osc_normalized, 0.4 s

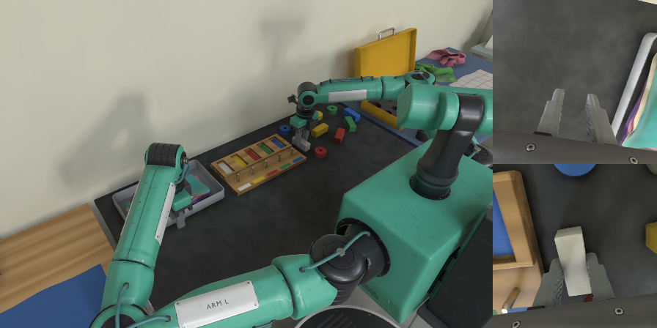R 635 -231 878, 0 1 -100, 5 -100 -1, 28. L 459 400 1015, 1 0 -100, 100 0 1, 26. Base. Camera -149 629 1748, 60 -45 -65, -60 -80 0

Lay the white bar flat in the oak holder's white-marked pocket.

[0.002, 0.006, 0.133, 0.000, 0.000, 0.000, 0.61, 0.000, 0.000, 0.000, 0.000, 0.000, 0.000, 0.53, 0.000, 0.000, 0.000]
